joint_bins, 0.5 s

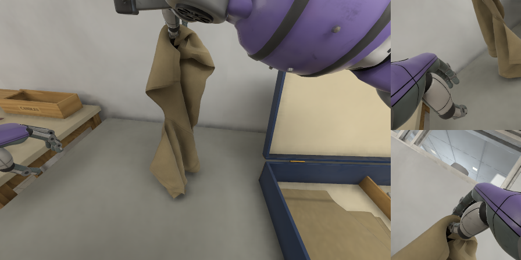R joints 131 19 -73 104 30 -78 71, 597 76 502, 68 18 -71, 68 19 71, 3, tips 16 41 123, 21 60 124, 4 59 125, -13 56 122. L joints 89 110 -68 124 103 -23 -10, 437 376 252, 32 -12 -94, -89 31 -34, 45, tips 15 -17 124, 21 -77 125, 4 -77 125, -12 -77 122. Torso joints 399. Base. Head 3 36. Camera 184 5 535, 81 4 -59, 5 -100 0

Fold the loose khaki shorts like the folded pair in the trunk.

135 125 135 117 128 133 121 0 128 128 128 128 128 128 128 128 128 128 128 128 128 128 128 128 128 128 128 121 128 128 128 128 128 128 128 128 128 128 128 128 128 128 128 128 128 128
